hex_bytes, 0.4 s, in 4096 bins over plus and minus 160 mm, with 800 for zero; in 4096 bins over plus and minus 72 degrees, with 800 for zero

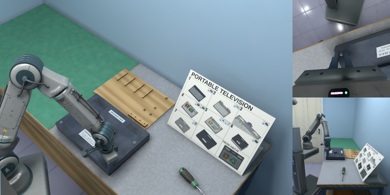R -168 1221 705, 0 100 0, -55 0 83, 18. Base. Camera 1286, -1 75 66, 100 1 0

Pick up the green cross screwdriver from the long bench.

7CB7E96E681F7D178FD6B800800800
